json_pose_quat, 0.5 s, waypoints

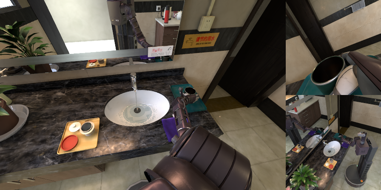R 280 -692 61, 54 -73 -42, -81 -59 0, 81, tips 13 -18 99, 18 97 99, 3 98 101, -11 98 97, -24 95 80. Base. Head -44 46. Camera 107 -59 638, 49 -48 -72, -70 -71 0
{"arm": {"position": [0.280, -0.692, 0.061], "rotation": [0.243, 0.751, -0.382, 0.480], "gripper": 0.081, "thumb": [0.013, -0.018, 0.099], "index": [0.018, 0.097, 0.099], "middle": [0.003, 0.098, 0.101], "ring": [-0.011, 0.098, 0.097], "little": [-0.024, 0.095, 0.080]}, "base": [0.000, 0.000, 0.000], "head": [-0.776, 0.808]}

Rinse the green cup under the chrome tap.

{"arm": {"gripper": 0.077, "thumb": [0.013, -0.011, 0.103], "index": [0.018, 0.090, 0.104], "middle": [0.003, 0.074, 0.105], "ring": [-0.011, 0.074, 0.102], "little": [-0.024, 0.075, 0.091]}, "head": [-0.774, 0.808]}
